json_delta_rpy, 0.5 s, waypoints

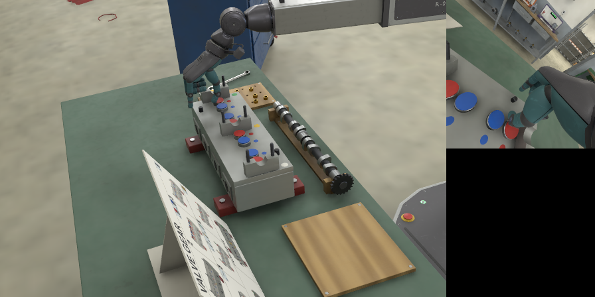R 891 -146 120, 4 2 -100, 100 0 4, 30, tips 15 13 121, 15 80 123, 7 36 84, -9 31 77, -18 32 69. Base. Camera 1156 1193 850, -19 -82 -55, -95 29 -12

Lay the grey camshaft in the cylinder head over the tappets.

{"arm": {"position": {"x": -155.6, "y": 111.0, "z": 14.4}, "rotation": {"roll": -0.4, "pitch": 1.1, "yaw": -0.4}, "grip": 0.25, "thumb": {"thumb_x": -0.6, "thumb_y": 5.3, "thumb_z": 0.5}, "index": {"index_x": 0.1, "index_y": -3.5, "index_z": 0.0}, "middle": {"middle_x": -1.0, "middle_y": 0.6, "middle_z": 2.2}, "ring": {"ring_x": 0.0, "ring_y": -0.3, "ring_z": 0.9}, "little": {"little_x": 0.2, "little_y": 0.3, "little_z": 1.4}}}
